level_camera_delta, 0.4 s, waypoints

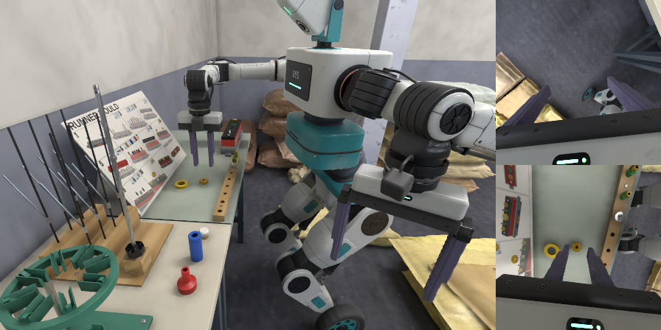R -142 372 774, 0 100 1, 100 0 -9, 40. L 216 334 301, 0 100 0, -83 0 55, 128. Base. Camera 450, 0 44 90, 100 -1 0

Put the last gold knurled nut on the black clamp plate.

R497558490499500501500 L500500500500500500500 B500500500
